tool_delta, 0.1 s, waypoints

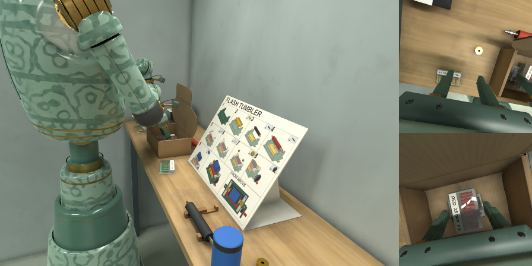R -126 391 1047, 31 94 15, 40 1 -92, 74. L -227 318 1243, 15 99 5, 40 -1 -91, 50. Base. Camera 442, 2 33 94, 100 -5 0

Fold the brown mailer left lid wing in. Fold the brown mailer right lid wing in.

R506502470500500500496 L500500500500500500500 B500500500
